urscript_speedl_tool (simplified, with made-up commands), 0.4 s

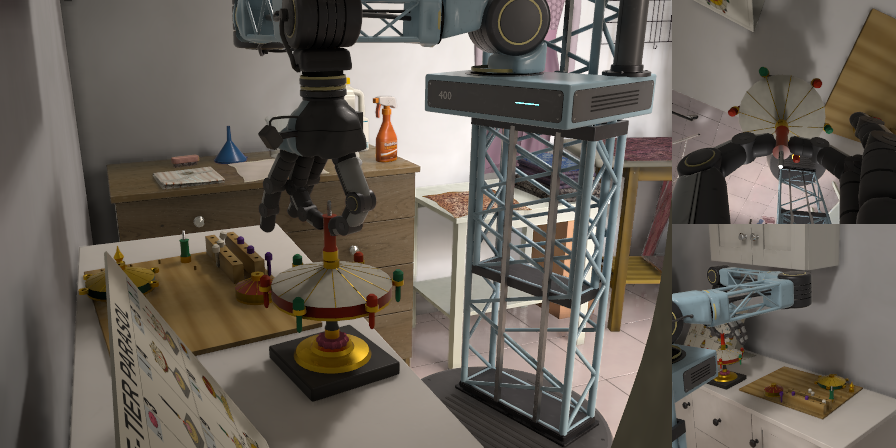R -17 273 850, 0 100 0, -67 0 74, 13, tips 0 -22 158, 30 94 176, 0 15 159, -30 108 170. Base. Camera 1283, -1 30 95, 100 2 0

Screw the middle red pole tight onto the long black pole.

speedl(in_tool([0.004, -0.003, -0.002, -0.01, 0.01, -1.49]), a=5)
rq_move(223)
set_thumb([0.000, -0.010, -0.001])
set_index([0.000, 0.000, 0.000])
set_middle([0.000, 0.007, 0.000])
set_ring([0.000, 0.000, 0.000])
set_base([0.000, 0.000, 0.000])
